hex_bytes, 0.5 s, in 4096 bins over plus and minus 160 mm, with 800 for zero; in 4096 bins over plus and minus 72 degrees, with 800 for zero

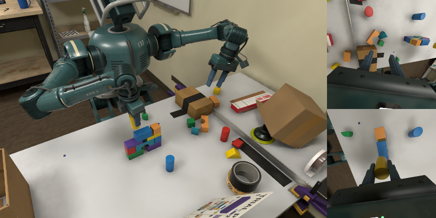R -107 549 620, 4 99 17, 57 12 -81, 33. L 213 503 795, -29 95 -11, -89 -31 -34, 45. Base. Camera 744, 0 63 78, 100 0 0

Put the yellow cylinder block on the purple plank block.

69A7FBA0E76A7506FDFFF800800800800800800982800800800
